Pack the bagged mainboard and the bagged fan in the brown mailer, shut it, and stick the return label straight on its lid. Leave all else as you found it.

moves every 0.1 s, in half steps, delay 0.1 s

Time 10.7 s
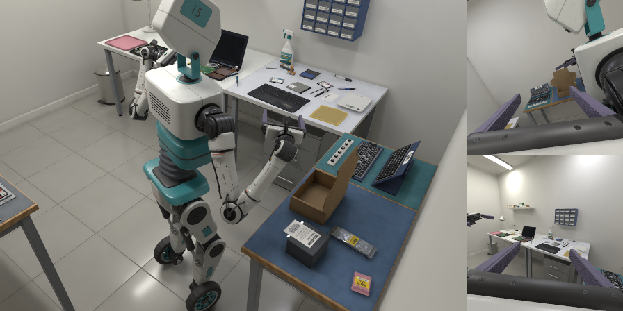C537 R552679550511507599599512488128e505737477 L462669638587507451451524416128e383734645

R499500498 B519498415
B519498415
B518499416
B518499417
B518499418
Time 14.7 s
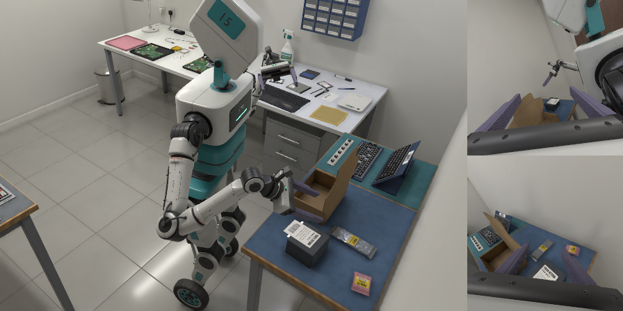C537 R577710454581558510493527404084e462715437 L551669589505507400403525497128e520734658

R572548516504518532500
R569548519504518532500
R566548521503516530500
R562552523503516530500
R559554525501518531500
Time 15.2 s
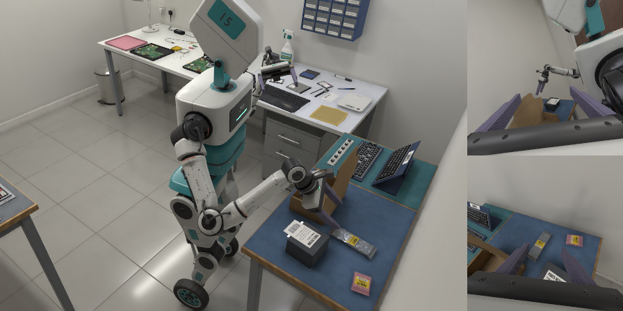C537 R594722458564577502472526407084e488713441 L551669589505507400403525497128e520734658

R556556524501518531500
R553558526501518531500
R548564526500518530500
R544570526499518528500
R540576524499520528500
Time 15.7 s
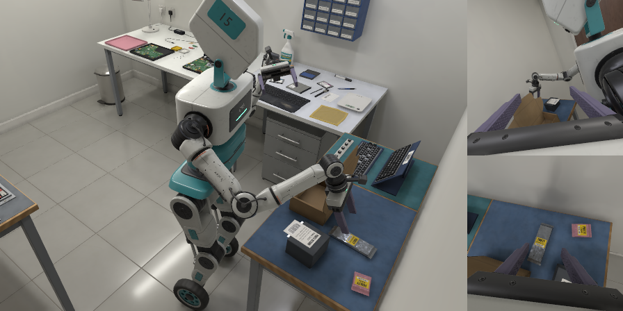C537 R609738465538592494451515414084e513707454 L551669589505507400403525497128e520734658

R535580522499520528500
R527576520500516525500
R520570516500514521500
R514546509498510513500
R506520503
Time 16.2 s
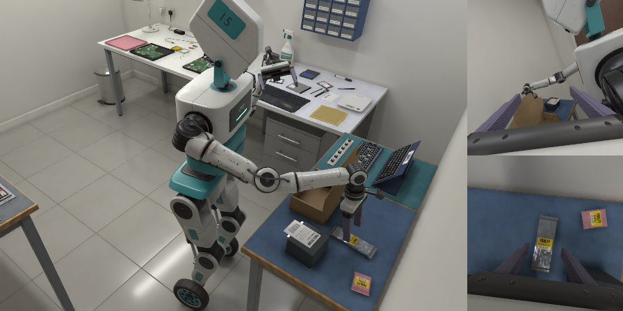C537 R616758470513599489436500423084e531697474 L552669589505507400403525497128e520734658

hold
hold
hold
hold
hold
R504520498502502499500
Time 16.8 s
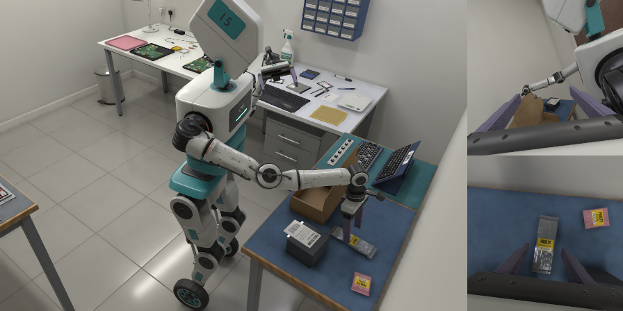C537 R616759470513599489436500424084e533695477 L551669589505507400403525497128e520734658

R508540494
R509542495
R507532496
R504518498499500498500
hold
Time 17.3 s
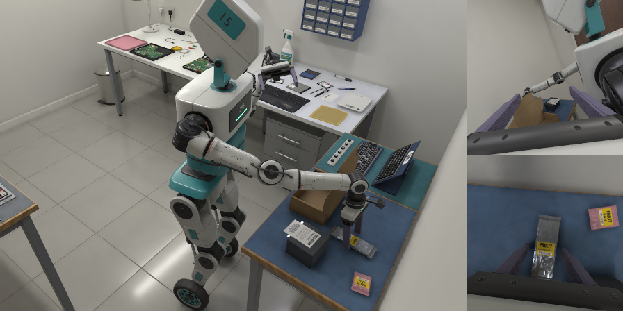C537 R618767469513599489435500424084e534694481 L551669589505507400403524497128e520734658

hold
R500500500500500500472
hold
R500502500
hold
hold
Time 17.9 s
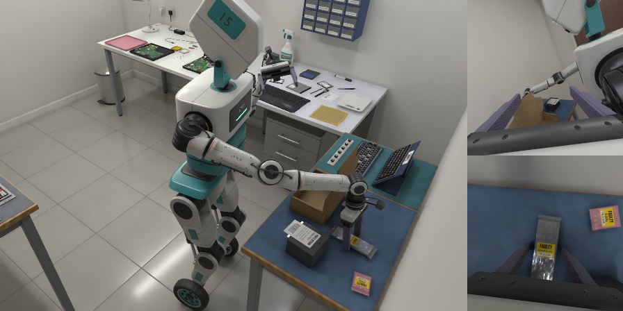C537 R618768469514598489435500424063e534695481 L551669589505507400403525497128e520734658

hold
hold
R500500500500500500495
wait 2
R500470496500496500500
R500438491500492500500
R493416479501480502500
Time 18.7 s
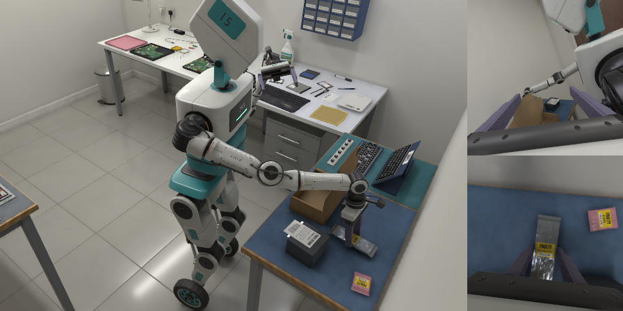C537 R618764468514598489436500423060e534695480 L552669589505507400403524497128e520734658

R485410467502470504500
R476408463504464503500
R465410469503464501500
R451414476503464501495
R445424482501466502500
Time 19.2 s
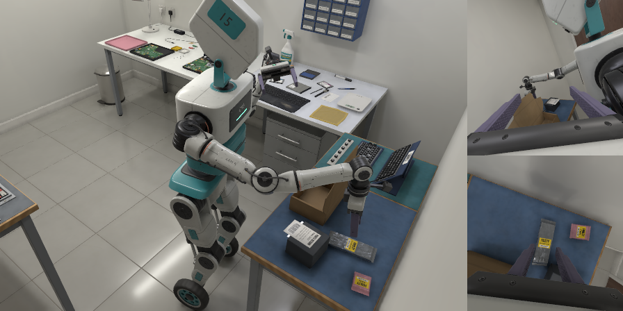C537 R612739460516599495461501408055e529690466 L551669589504507400403525497128e520734658

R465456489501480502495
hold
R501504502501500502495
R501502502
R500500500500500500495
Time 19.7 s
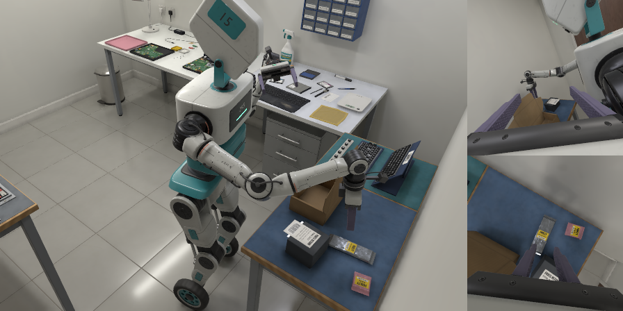C537 R606731459515599497473501404045e524690458 L552669589505507400403524497128e520734658

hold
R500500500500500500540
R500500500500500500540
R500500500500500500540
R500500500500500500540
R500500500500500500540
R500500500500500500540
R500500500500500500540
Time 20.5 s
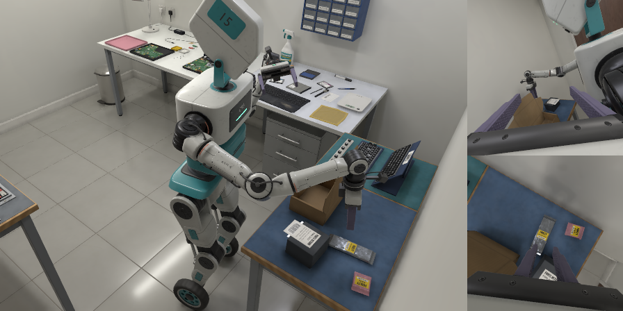C537 R606731459515599497474501404050e524690458 L551669589505507400403525497128e520734658

R500500500500500500523
hold
hold
hold
hold
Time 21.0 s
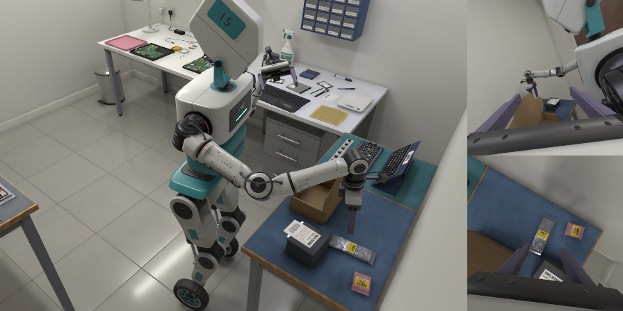C537 R606731459515599497474501404083e524690458 L551669589505507400403525497128e520734658

hold
hold
R510530502499510498500
R521562505498520496500
R525586509497526499500
R528592510497528499500
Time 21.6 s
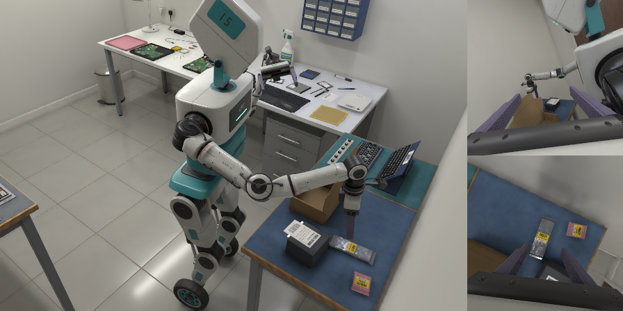C537 R608740459516599495464501407083e524692460 L551669589505507400403525497128e520734658

R523590508497524499500
R514580506499518498500
R508548502499510498500
R503516501500504500500
hold
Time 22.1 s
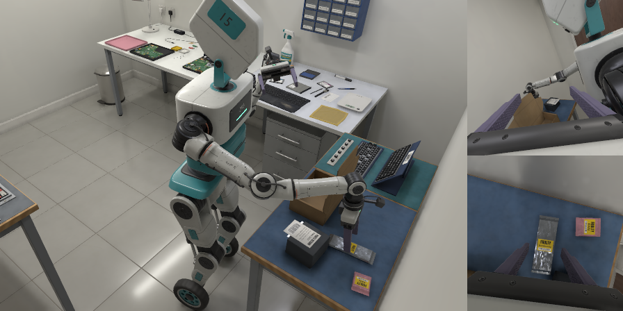C537 R613759461515599491449500414083e528697468 L551669589505507400403525497128e520734658

hold
R505518497499500498500
R509538495499502498500
R510542497
R508532498
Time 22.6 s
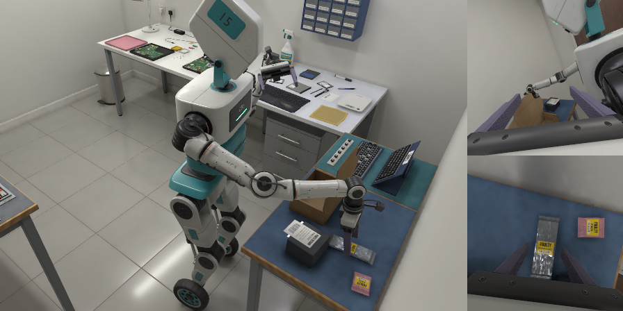C537 R614765460515598491448500414083e529698470 L551669589505507400403524497128e520734658

R504516498
hold
R500500500
R500500500500500500472
hold
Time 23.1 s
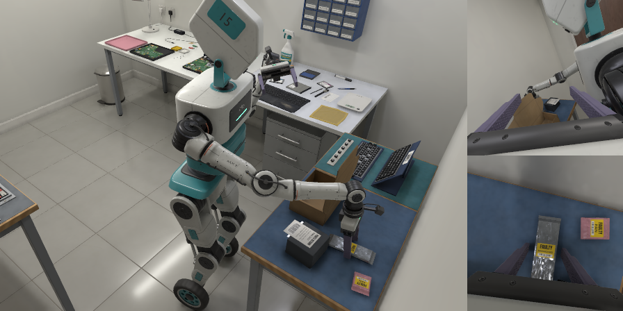C537 R614767460515598491448500414083e529698471 L551669589505507400403525497128e520734658

R502500499
hold
R501502502
hold
R500502500500500500495
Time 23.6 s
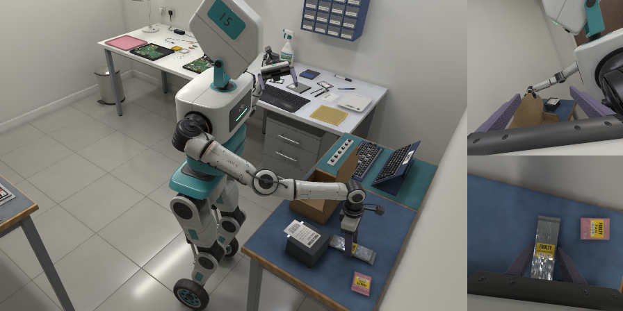C537 R615767460515598491448500414060e529698472 L551669589505507400403525497128e520734658

hold
hold
R500470500
R501436502500498500500
R506406506502492499500
R507394510502488499500
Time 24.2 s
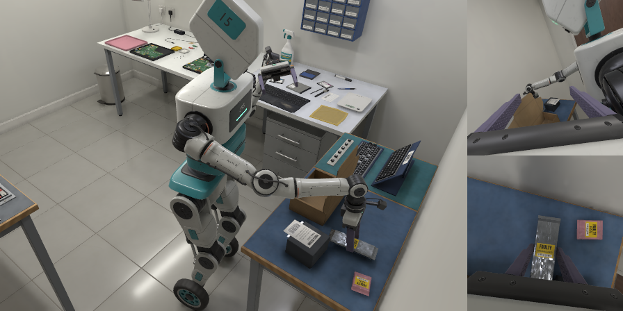C537 R615756461516598491450501413060e529694469 L551669589505507400403524497128e520734658

R508388511499486498500e509458495
R505390513499484498500e511458499
R500392516500482500500
R496392518502482499500
R492392523501480497500
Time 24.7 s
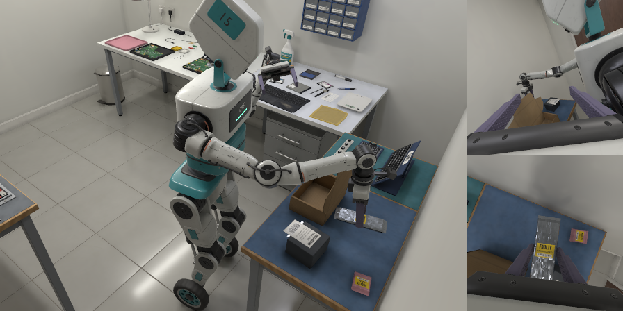C537 R616726465519598494464501407060e531682467 L552669589505507400403524497128e520734658

R485394524501478497500
R478398530500474500500
R470402537500470500500
R460410544502468499500e490460481
R453420548502464499500e481454469
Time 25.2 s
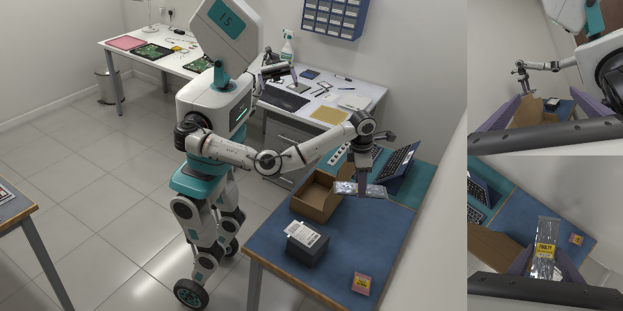C537 R610701473521598499486502401060e531673465 L552669589505507400403524497128e520734658

R447436553500462500500e474454464
R443452558501462502500e473460467
R441468563501464502500e471464468
R440482566503464501500e472466469
R441496568503462501500e474472473
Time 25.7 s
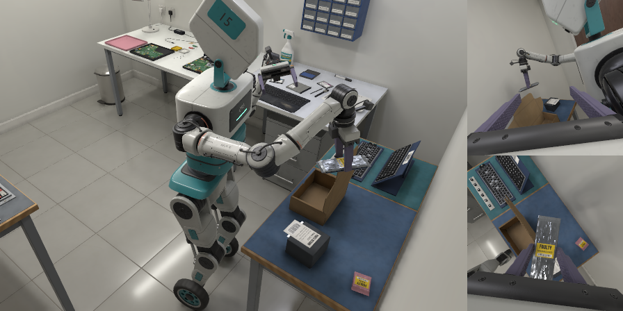C537 R595687488521598505521501402060e525662457 L551669589504507400403524497128e520734658

R447510570501462502500e475470479
R453528573501462502500e478468485
R459544572502462504500e489486492
R472562570501464502500
R486580567501466502500
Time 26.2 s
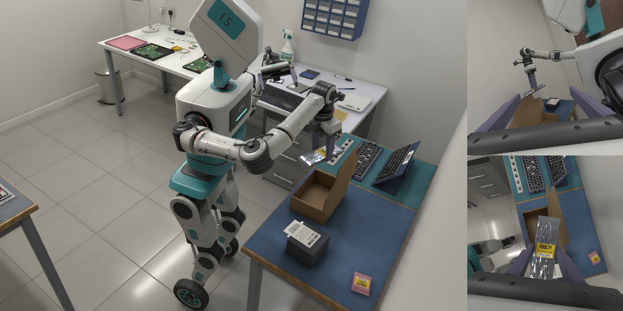C537 R582695509517598513557501418060e520656452 L551669589505507400403525497128e520734658

R500592559499470503500
R509598547498474501500
R518600538497478499500
R527600529499482498500
R533600523500484500500
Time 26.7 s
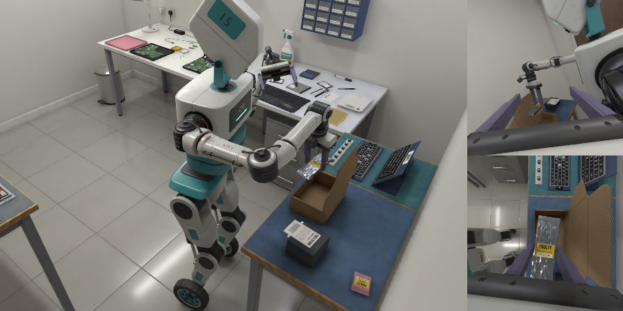C537 R585722521512598514574500433060e526669457 L551669589505507400403525497128e520734658

R536598517498486501500
R535592511497490499500
R532578508497492499500
R520544503
R507514501
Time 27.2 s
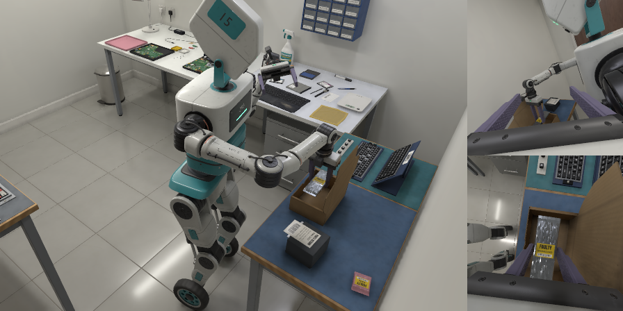C537 R593743524510599514581500441060e530679465 L552669589505507400403524497128e520734658

hold
hold
hold
R500522500
R500548500
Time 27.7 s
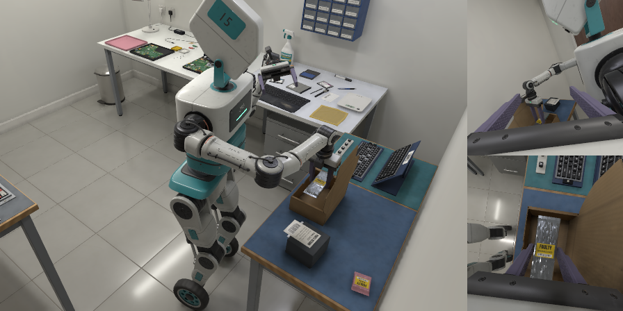C537 R593745524510599514580500440060e530680465 L551669589505507400403525497128e520734658

R500564500502498499500
R500568500
R500564500
R500554500
R500540500
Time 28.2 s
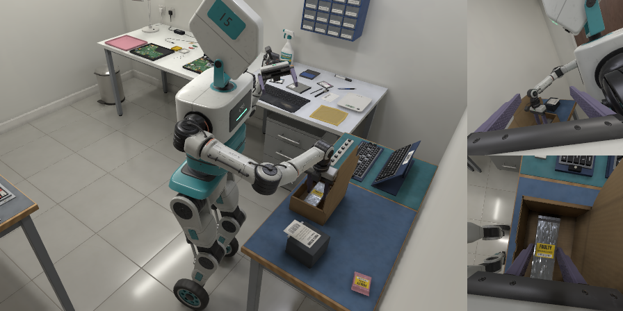C537 R593761524510598514581500441060e529688465 L551669589505507400403524497128e520734658

R500530500500500500511
R500516500
hold
hold
hold
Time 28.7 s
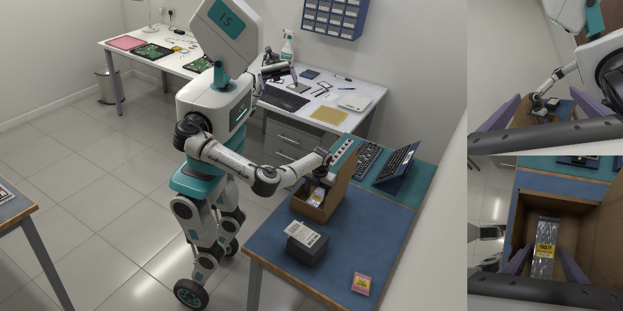C537 R593766524511598514581500441071e529691466 L551669589505507400403525497128e520734658

hold
R500468500
R500434500
R500408500
R494400497500504500531
R470406482502510499500
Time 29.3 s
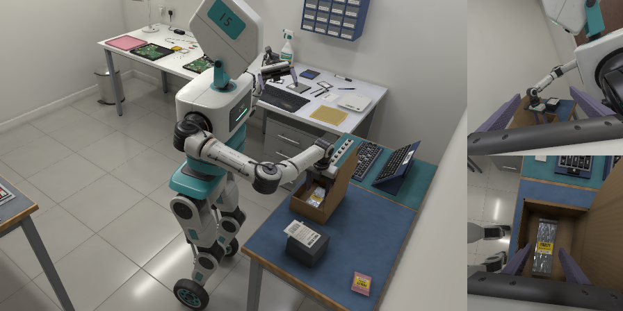C537 R593754524511598515581500441071e530685465 L551669589505507400403525497128e520734658

R444422467505518497500
R432442450509526495500
R430458438508532494500
R440474426506536494500
R451488417504538495500
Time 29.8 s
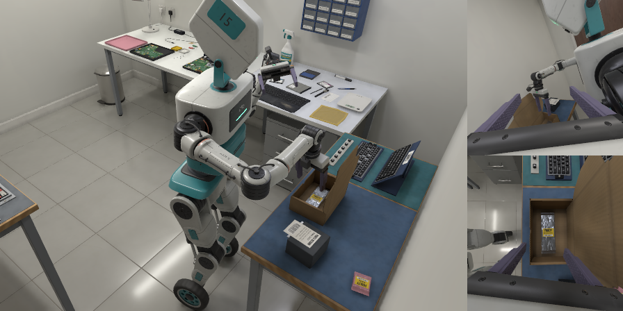C537 R580735514519597516568499427102e517677447 L551669589504507400403525497128e520734658

R468498406504538495500
R483504400503536494500
R494508396501536493500
R507510394501536493500
R519512392501536493500
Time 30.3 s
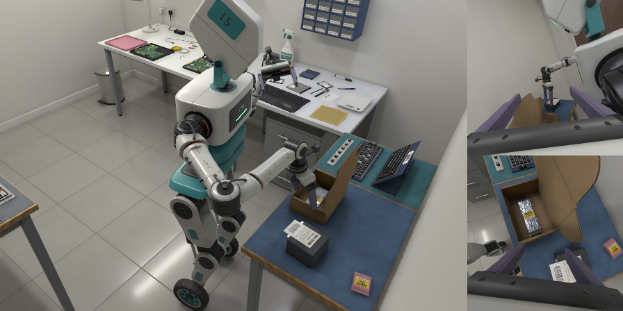C537 R572734486531594510535498407102e492679430 L551669589505507400403525497128e520734658

R527516390499536494500e460500485
R538518393498536492500
R547520398500536491500
R552526402500534491500
R556532406500534491500
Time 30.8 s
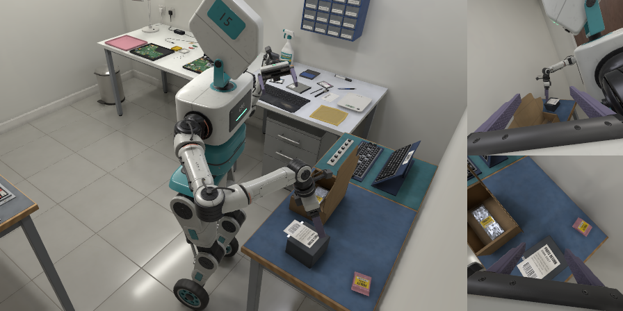C537 R582739457539592499502498400102e486680429 L551669589505507400403525497128e520734658

R563538414499534489500
R567544421499532489500
R570548428497530490500
R572554436500528491500
R569554447500526491500
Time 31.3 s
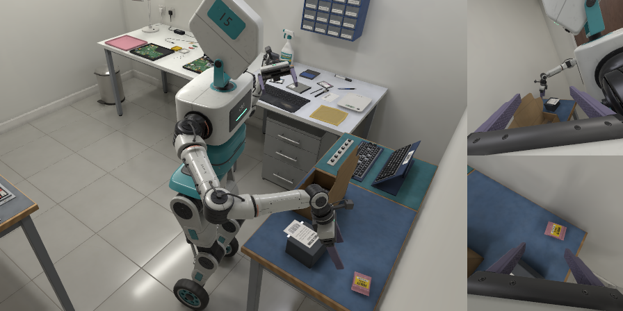C537 R597749436544589487475499403102e493685432 L551669589505507400403525497128e520734658

R559550457498522492500
R536530478497512495500
R513512495
hold
hold
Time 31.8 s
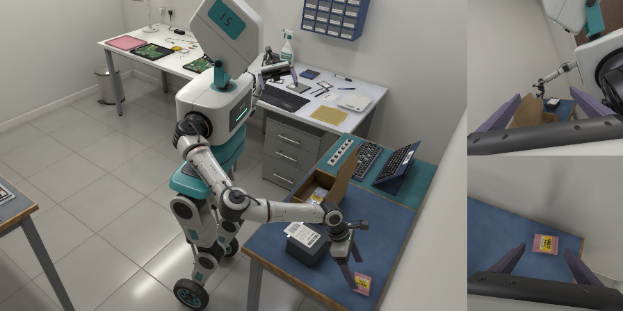C537 R609759427546587480460500408102e504691439 L552669589505507400403524497128e520734658

hold
hold
R511518494502502499500
R521538489
R524542489
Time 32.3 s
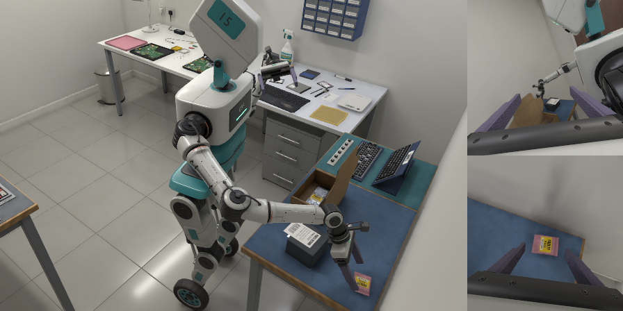C537 R610761426546587480459501409102e504691439 L551669589505507400403525497128e520734658

R519532492500500500472
R511516494
R504506498
hold
hold
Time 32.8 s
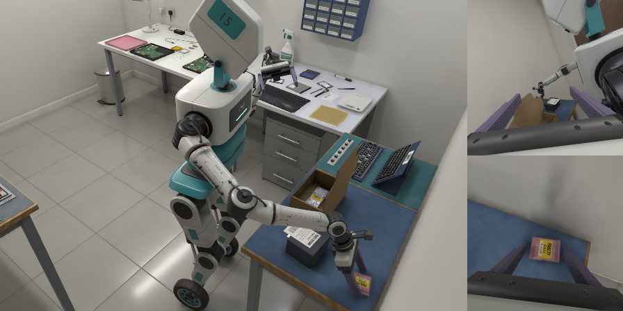C537 R614767424546587480460501409085e509694444 L551669589505507400403525497128e520734658

hold
hold
R500500500500500500495
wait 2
R494470506
R484440513498500501500
R462426527498502501500e460460460
R442432545498502501500
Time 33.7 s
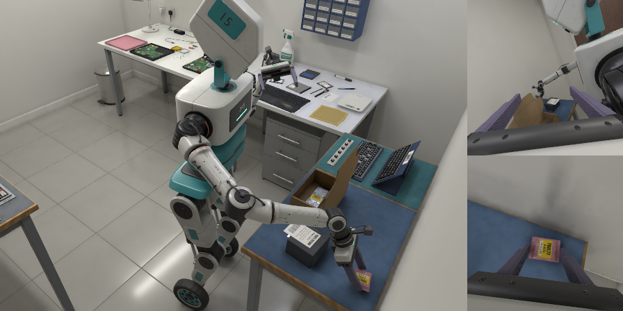C537 R612761426546586480459500409077e507692441 L552669589505507400403524497128e520734658

R429438554498504501500
R425444559499504503500
R422454562499504503500
R421462565499506503500
R421472569500506500500
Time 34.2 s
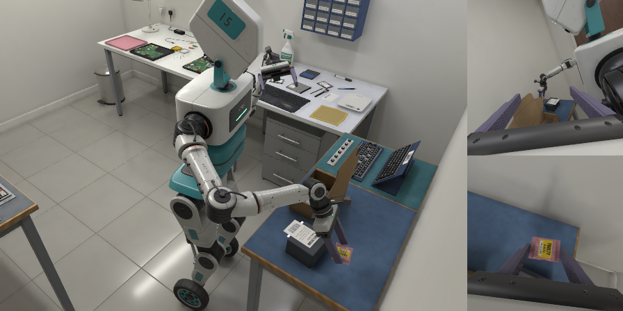C537 R594744440545586476457498410077e492684431 L551669589504507400403524497128e520734658

R425480576500506500500
R429490583501508502500e494498497
R436496589501508502500e514498504
R450502597501508502500
R467506604503508501500
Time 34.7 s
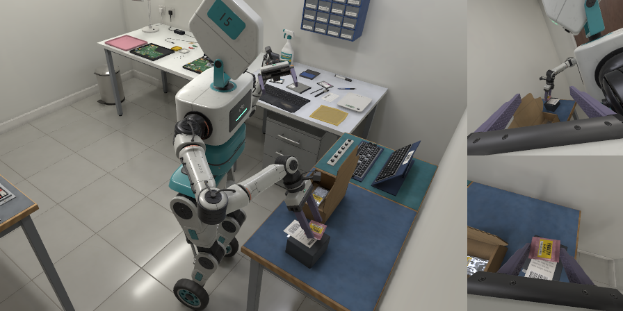C537 R573739464544586473450498413077e491684430 L551669589505507400403525497128e520734659

R487506607503508501500
R502506610502508499500
R519504608502506499500
R533504605503506501500e593504577
R545504601503504501500e589480582
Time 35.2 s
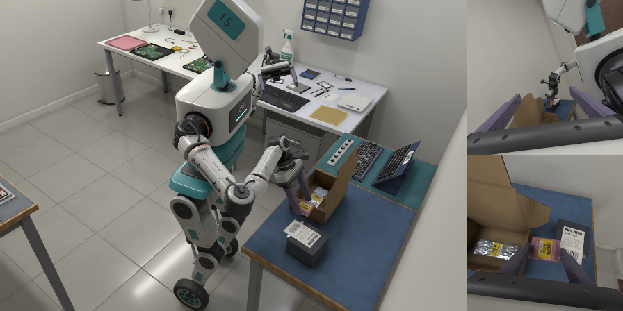C537 R573741493542586471444500417077e515688447 L551669589505507400403525497128e520734659

R552502597502504499500e579478585
R556504592
R559504589502502499500
R560504582
R552506567502500499500
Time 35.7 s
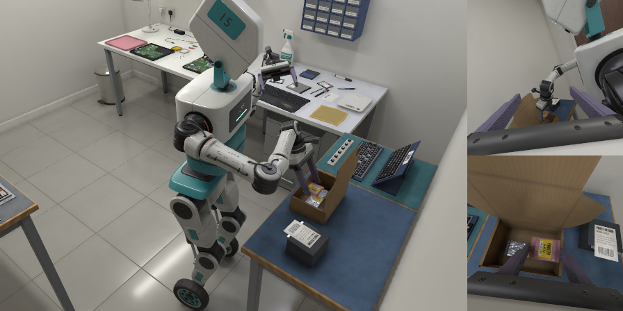C537 R586742516541586470441500419077e530685466 L551669589505507400403524497128e520734659

R531504538
R511502512502500499500
R502500499
hold
hold
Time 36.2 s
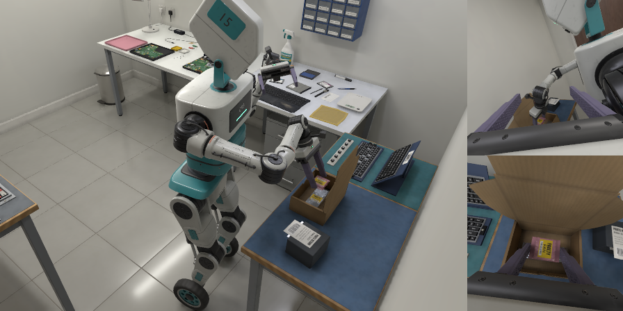C537 R593743525540587471440501420077e535686476 L551669589505507400403525497128e520734659

R501530497498500501500
R500560496
R499576498
R500572500500498500500
R500556500
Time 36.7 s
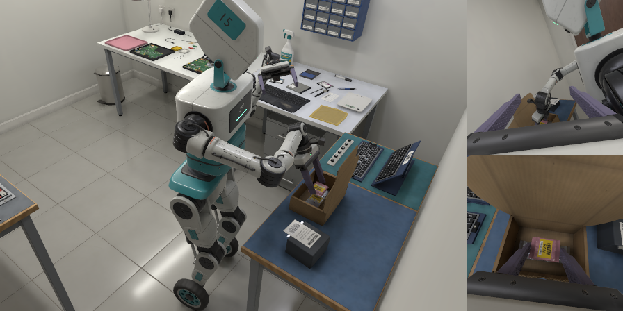C537 R593753524540587470440500420077e534691477 L552669589505507400403524497128e520734659

R498538501500500500512
R500518500
hold
hold
hold
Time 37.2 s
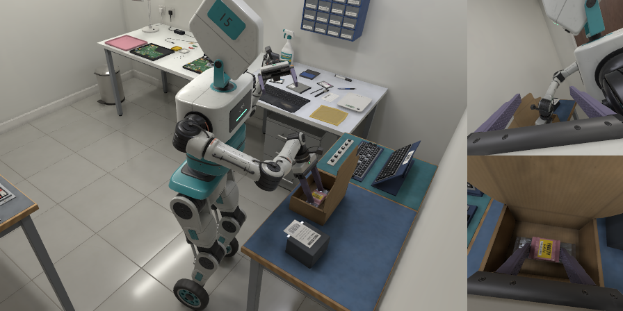C537 R593762524540587470441499420089e533695478 L551669589505507400403525497128e520734659

hold
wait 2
R500474500
R500446500
R500424500
R500414500
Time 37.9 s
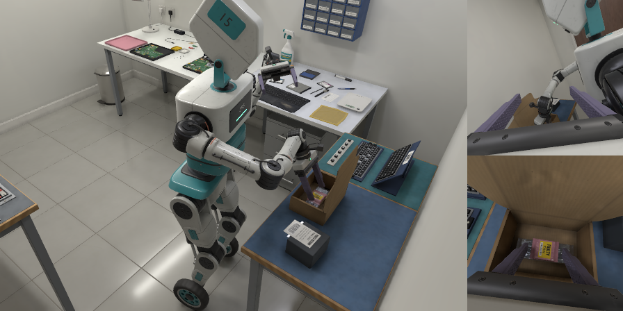C537 R593754524540587470441500419089e534690477 L551669589505507400403525497128e520734659

R500416500
R500428500
R500458500
hold
hold
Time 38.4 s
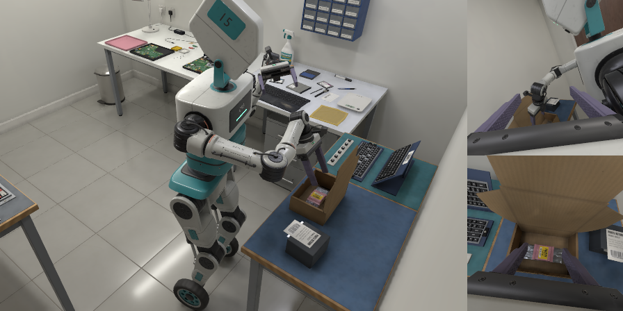C537 R593737524540587470441500419089e535683476 L551669589505507400403525497128e520734659

hold
hold
B499500499
B492500490
B480500476
R497498499 B473501467
